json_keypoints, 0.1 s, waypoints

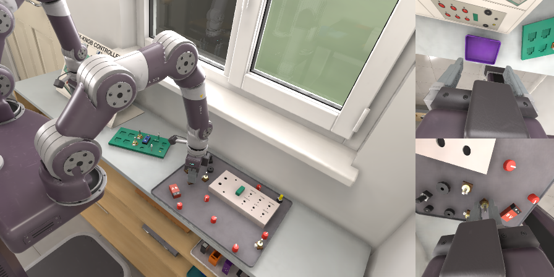R 424 -265 779, -1 -1 -100, -90 -43 1, 20. L 352 243 861, 0 0 -100, -1 -100 0, 94. Base. Camera -137 -637 1507, 67 40 -63, 60 -79 13
{"right": {"points": [425.0, -264.1, 898.7, 442.3, -256.2, 778.6, 406.4, -273.2, 778.9]}, "left": {"points": [352.0, 242.4, 981.2, 351.9, 185.6, 861.1, 353.0, 299.6, 861.3]}, "base": [0.0, 0.0, 0.000]}

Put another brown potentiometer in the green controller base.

{"right": {"points": [424.2, -264.5, 898.3, 442.0, -256.0, 778.3, 406.3, -273.5, 778.3]}, "left": {"points": [352.2, 242.8, 981.5, 352.1, 185.8, 861.5, 352.1, 299.8, 861.6]}, "base": [0.1, -0.2, 0.000]}
